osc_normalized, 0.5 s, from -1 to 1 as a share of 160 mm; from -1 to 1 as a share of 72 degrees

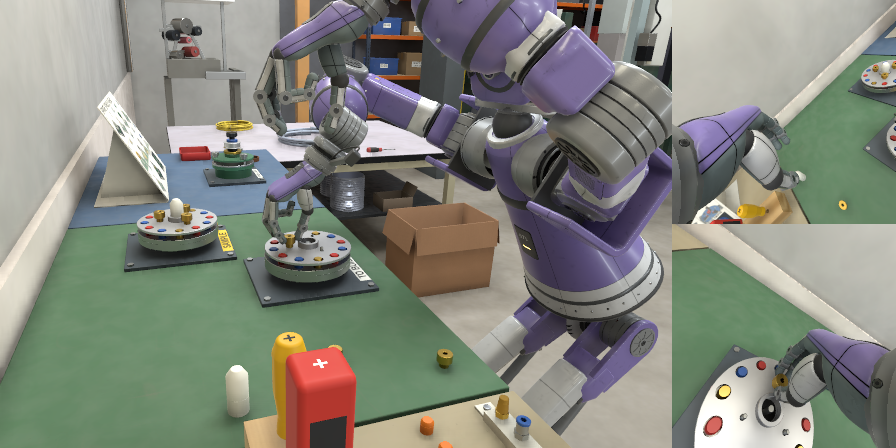R 517 -71 90, -1 0 -100, 100 -8 -1, 14, tips 13 32 124, 24 61 125, 6 61 125, -10 40 66. L 555 203 343, 0 0 -100, -98 19 0, 44, tips 15 -17 124, 24 -77 126, 6 -76 125, -10 -40 66. Base. Camera 702 799 436, -28 -90 -34, -96 29 2

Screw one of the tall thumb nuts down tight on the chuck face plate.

[0.001, -0.003, 0.004, -0.006, 0.001, -0.811, 1.00, 0.017, 0.092, -0.058, -0.012, -0.056, -0.030, -0.005, -0.045, -0.032, 0.000, 0.000, -0.022, 0.000, 0.000, 0.000, 0.000, 0.000, 0.000, 0.08, 0.000, 0.000, 0.000, 0.000, 0.000, 0.000, 0.000, 0.000, 0.000, 0.000, 0.000, 0.000, 0.000, 0.000, 0.000]
